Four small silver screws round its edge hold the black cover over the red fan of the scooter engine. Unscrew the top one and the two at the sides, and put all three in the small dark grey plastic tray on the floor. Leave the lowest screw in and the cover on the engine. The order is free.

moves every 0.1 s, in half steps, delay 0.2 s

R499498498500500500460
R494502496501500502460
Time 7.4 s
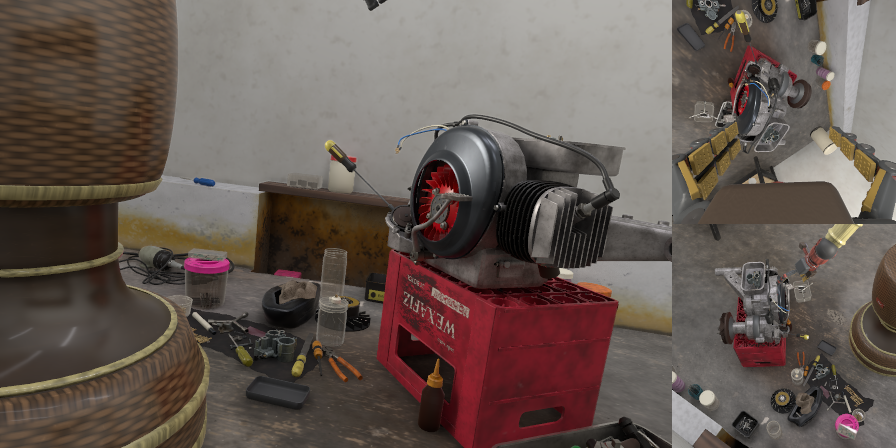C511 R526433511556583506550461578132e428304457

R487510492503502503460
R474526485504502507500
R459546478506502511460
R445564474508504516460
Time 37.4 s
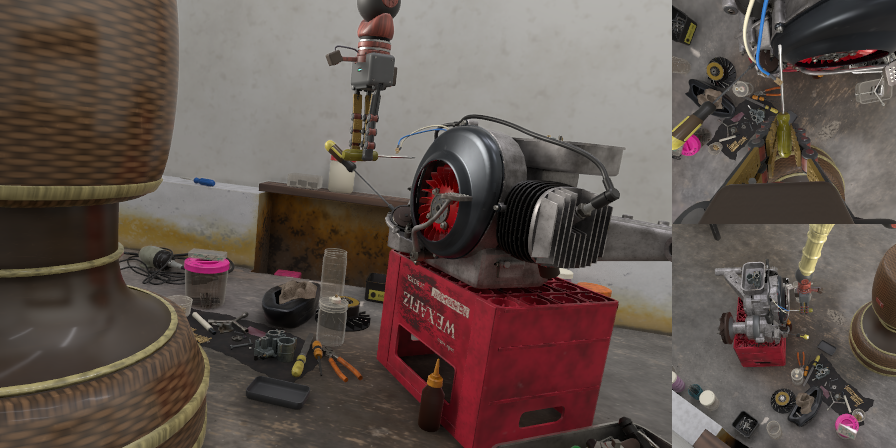C511 R517508493500600500537500407020e484340476

R509494503
R509492503
R509496501
R507500502
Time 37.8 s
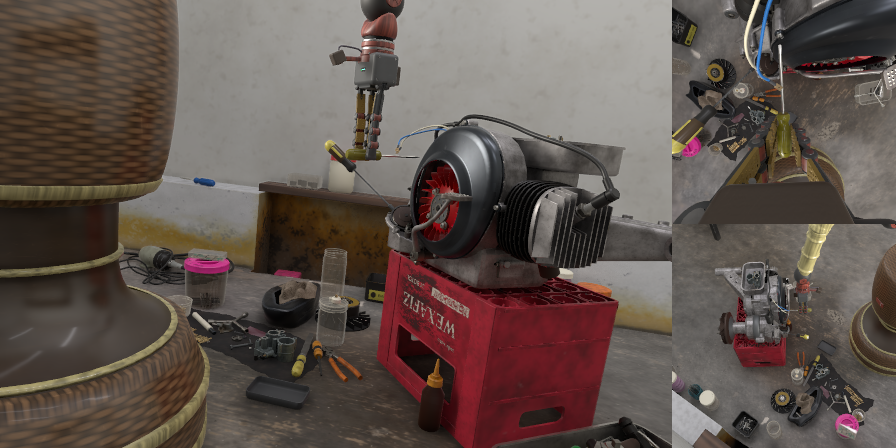C511 R519507494500600500537500407020e484340476

R505502503
R505502503
R505502503
R505502503
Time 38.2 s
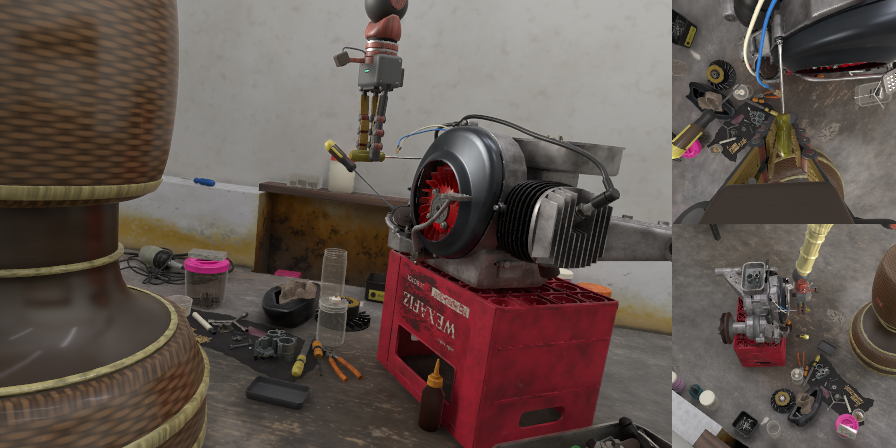C511 R521508494500600500537500407020e485341476

R498496501
hold
R497494499
hold
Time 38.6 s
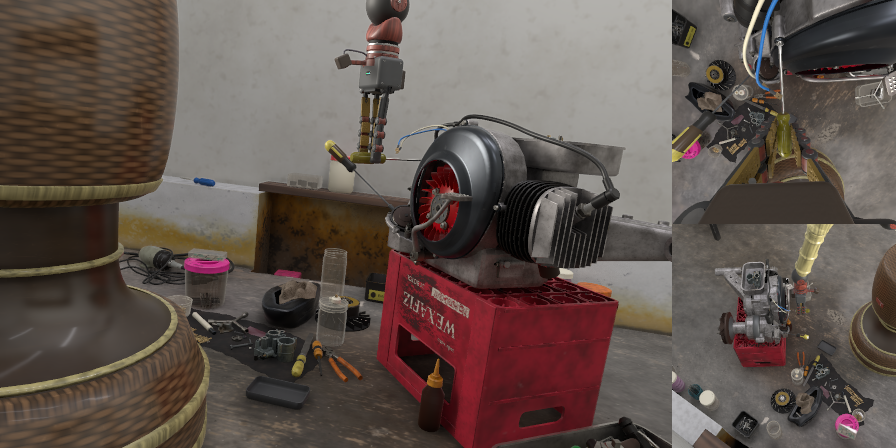C511 R521509495500600500537500407020e485342476

hold
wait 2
R500498500
R500500500
R500502500
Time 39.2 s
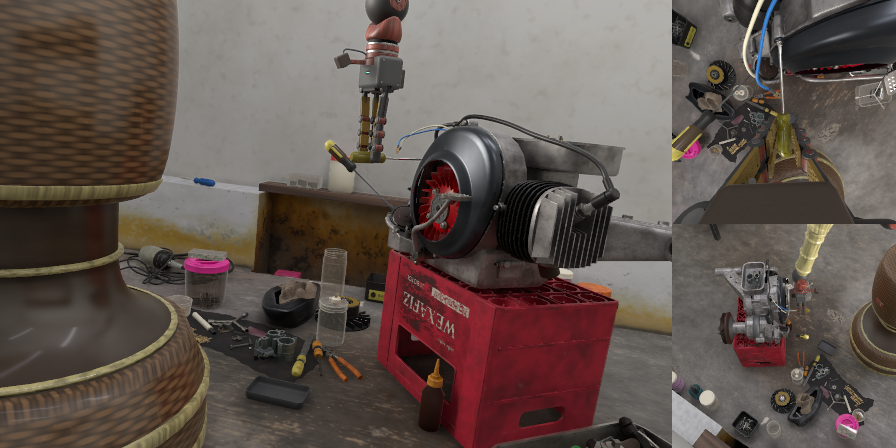C511 R521509494500600500537500407020e485342476

hold
R497500499
R500496500
R501492502496500501500
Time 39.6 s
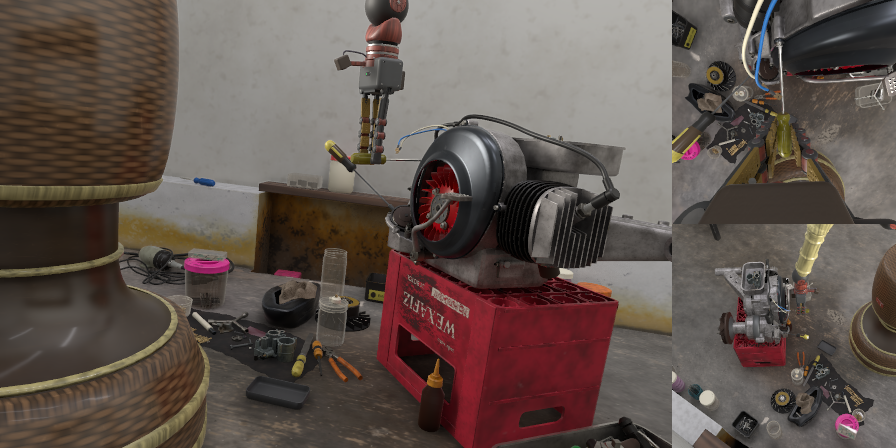C511 R521509495501600501537500407020e485342476

R501492504487500498500
R499496504476498491500
R501496504480498490500
R501496502489498493500
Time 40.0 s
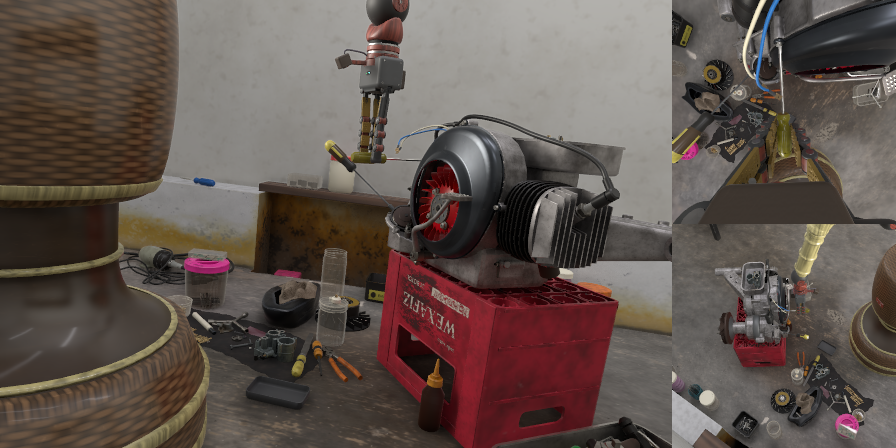C511 R521509495502600494536494407020e483343480

hold
hold
R501494502500498500500
R496496499509498503500
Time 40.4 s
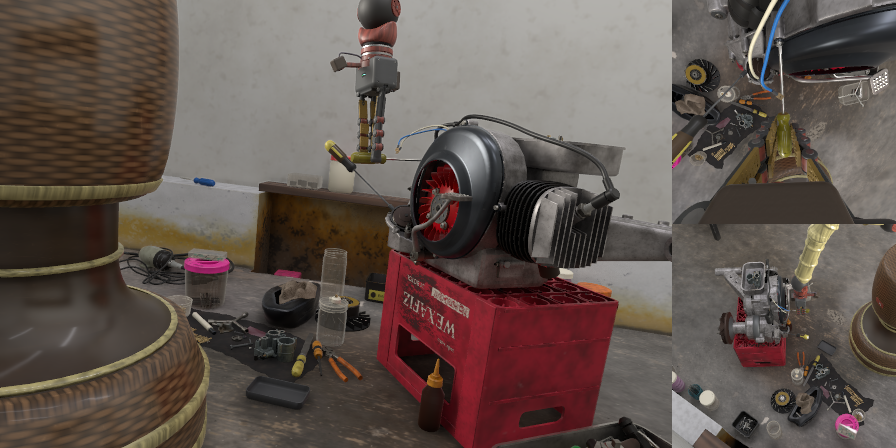C511 R521509495505599487536486408020e482343482

R492498496521498508500
R494496494523498507500
hold
R500496500
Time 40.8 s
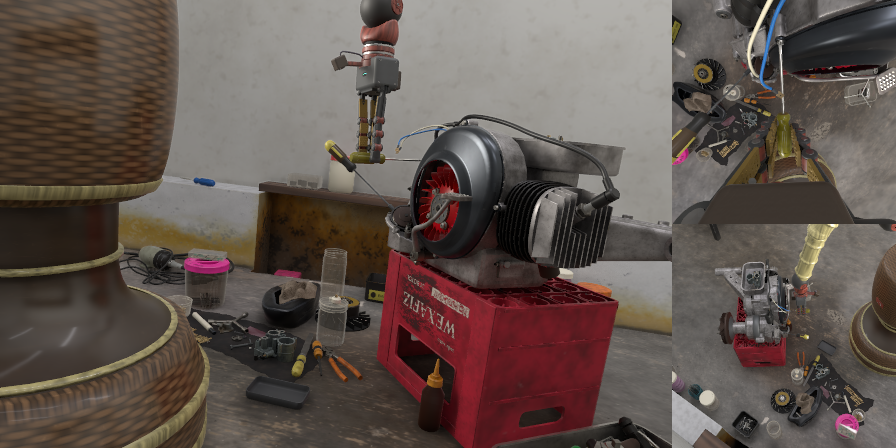C511 R520509494502600497537496407020e484342477

R503496503
R503494501
R500488500
R500486500
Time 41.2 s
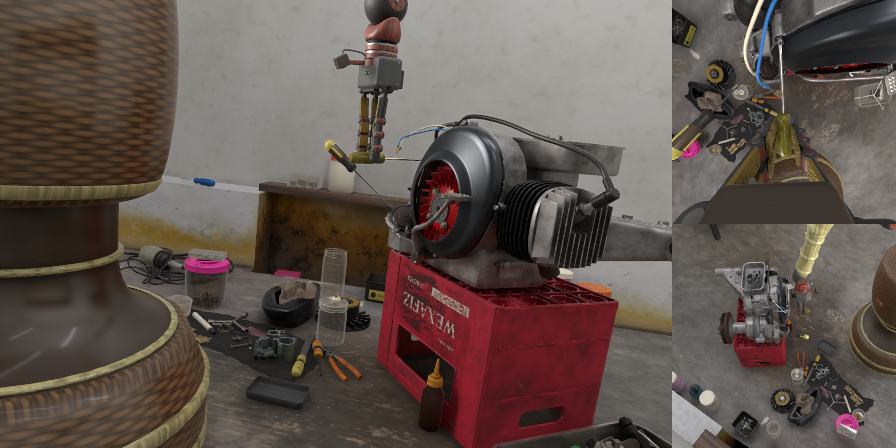C511 R521509495500600500537500407020e485342476

hold
hold
R503502501
R503504501493500498500
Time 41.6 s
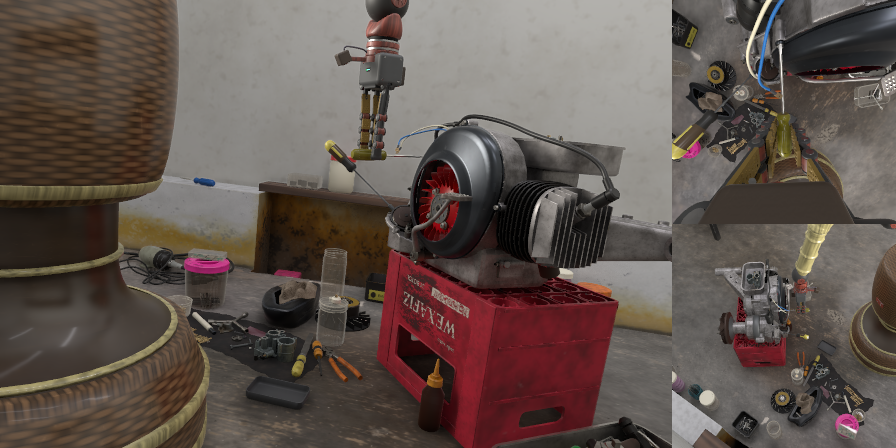C511 R521507495501600500537500407020e484341476

R498502501481500494500
R496500501474500492500
hold
R498498501493500498500
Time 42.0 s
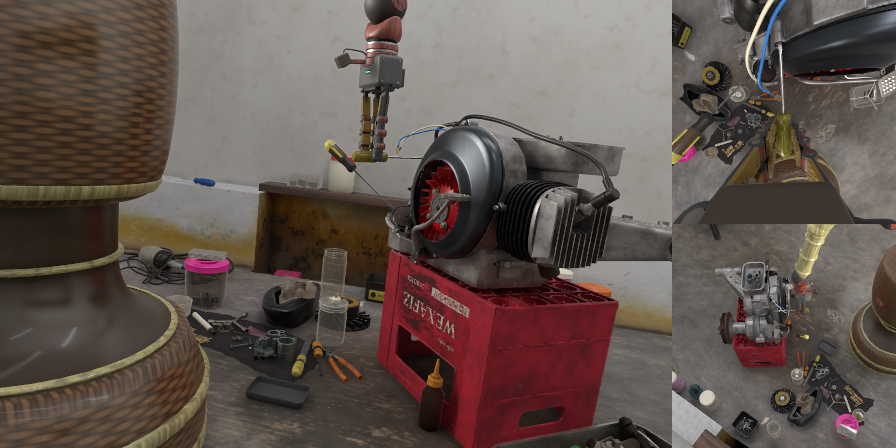C511 R521508495504600492537491408020e482342481

hold
hold
R494496496511500507500
R489496493523500511500
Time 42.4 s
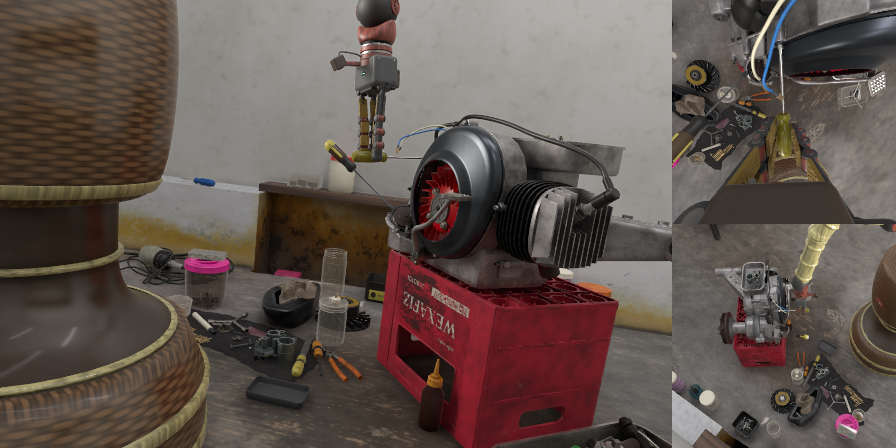C511 R521508495507599487537486408020e482343482

R494494494523500511500
R497496497512500504500
R500498500
R503498501
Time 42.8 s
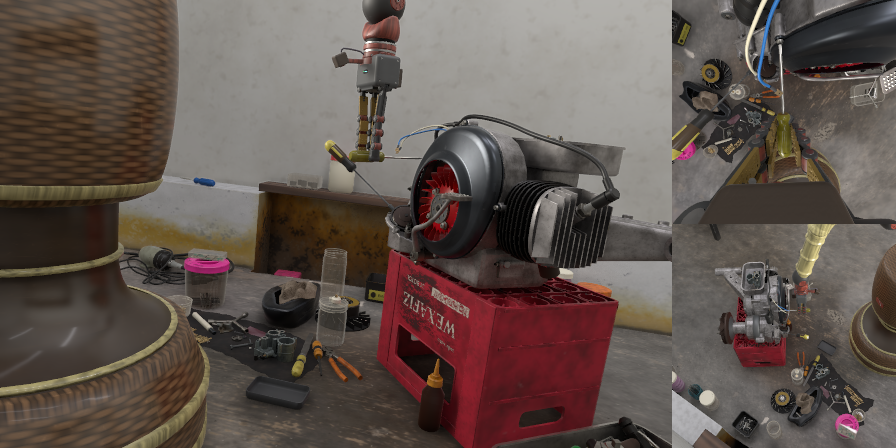C511 R520508494500600500537500407020e484341476

R505500503
R500504500
R500504500
R500502500
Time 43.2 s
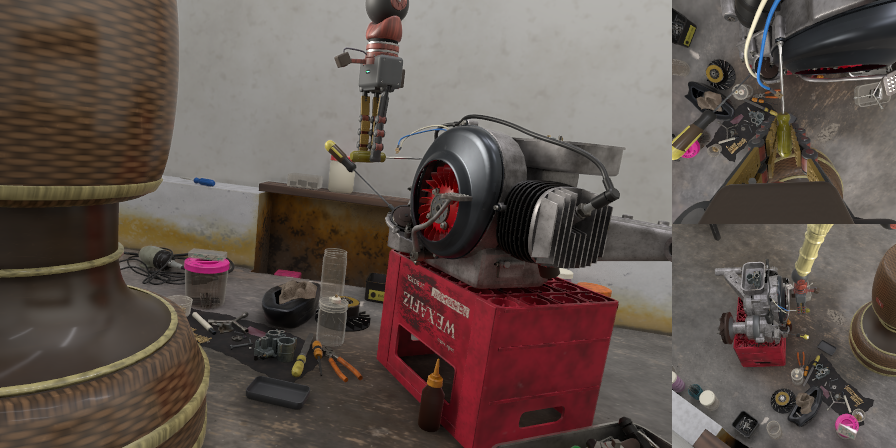C511 R521509495500600500537500407020e485342476

R500498500
R503492501
R503490501494500500500
R501492504483500493500
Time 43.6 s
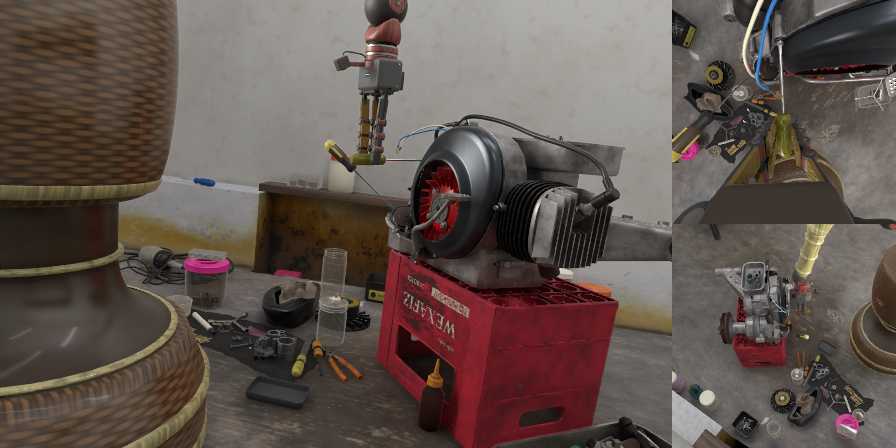C511 R521509495501600500537500407020e485342476

R501496504477500489500
R501496504484500490500
hold
hold
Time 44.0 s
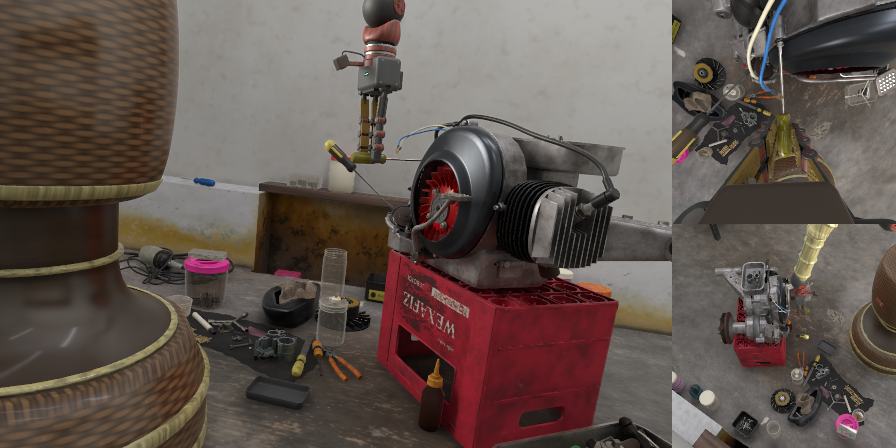C511 R521509495504599490537489408020e483343481

R500494500497500497500
R501494502485500492500
R499496503473500488500
R499496503465500484500
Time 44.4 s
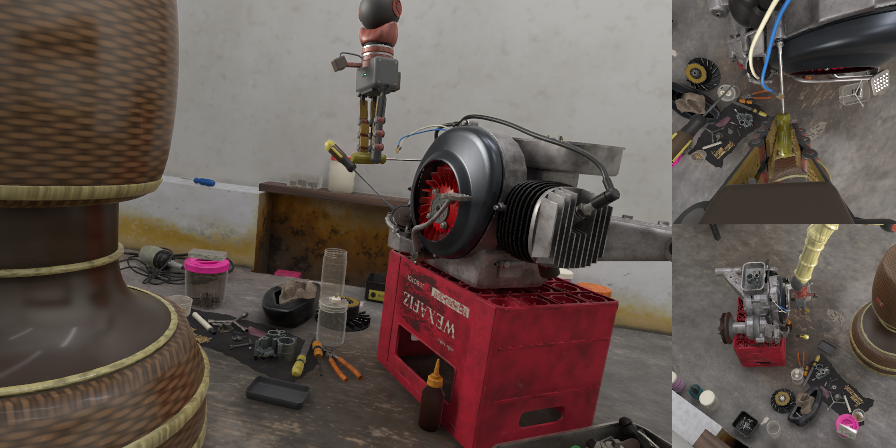C511 R521509495505599486537485408020e481344484

R499496503465498484500
R501496502466498486500
R501496502466498486500
R501496502466498486500
